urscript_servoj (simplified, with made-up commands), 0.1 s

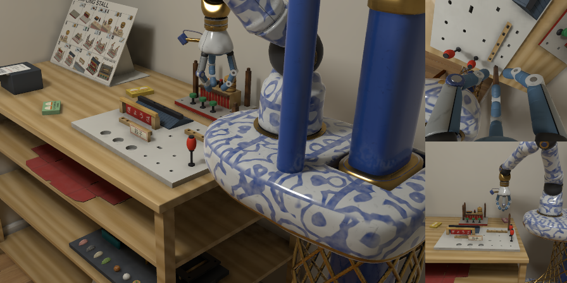R joints -62 43 -89 137 54 57 29, 353 -58 189, 0 -1 -100, -4 -100 1, 29, tips 0 -22 147, 20 11 147, -19 11 147. Torso joints 591. Base. Camera -579 870 647, 64 -63 -43, -70 -72 1
servoj([-1.0763, 0.7527, -1.5549, 2.3841, 0.9406, 0.9947, 0.4987])
rq_move(203)
set_thumb([0.000, -0.022, 0.147])
set_index([0.020, 0.011, 0.147])
set_middle([-0.019, 0.011, 0.147])
set_torso([0.591])
set_base([0.000, 0.000, 0.0000])

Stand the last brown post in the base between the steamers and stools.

servoj([-1.0742, 0.7529, -1.5415, 2.3920, 0.9512, 0.9883, 0.4957])
rq_move(202)
set_thumb([0.000, -0.023, 0.147])
set_middle([-0.020, 0.011, 0.147])
set_base([0.000, 0.000, 0.0001])
